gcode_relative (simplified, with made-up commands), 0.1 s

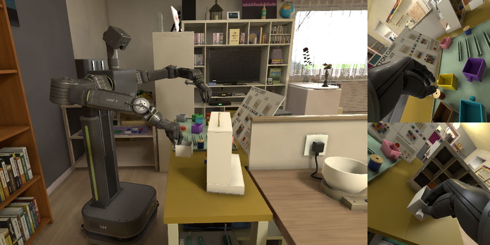R 558 -399 882, 22 3 -97, 97 11 22, 0, tips 13 35 104, 20 46 105, 5 45 105, -8 35 48, -18 34 43. L 582 160 953, 11 -9 -99, -76 64 -14, 6, tips 12 -31 104, 20 -48 105, 5 -49 105, -8 -34 55, -18 -33 50. Base. Camera 805 -1180 1200, -25 93 -27, 97 26 -2

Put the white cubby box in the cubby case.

T1 G91 G1 X10.2 Y-21.7 Z-2.2 A0.1 B0.0 C-0.5 S0.5
T2 G91 G1 X0.0 Y0.0 Z0.0 A0.0 B0.0 C0.0 S5.2
